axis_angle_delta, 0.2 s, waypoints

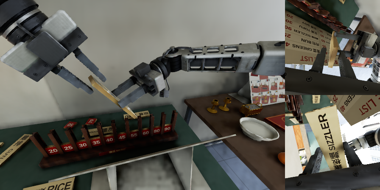R 395 -11 334, -32 87 -37, -94 -34 0, 49. L 376 40 393, 19 -52 -83, 29 -78 56, 30. Base. Camera 128 -19 498, 84 -18 -51, -21 -98 0

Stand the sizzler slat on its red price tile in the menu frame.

right position: 0.0 0.0 0.0; rotation: -0.24 -0.83 0.51 0.2; gripper: 3.6
left position: 0.5 -1.4 -2.2; rotation: -0.04 -0.56 -0.83 0.2
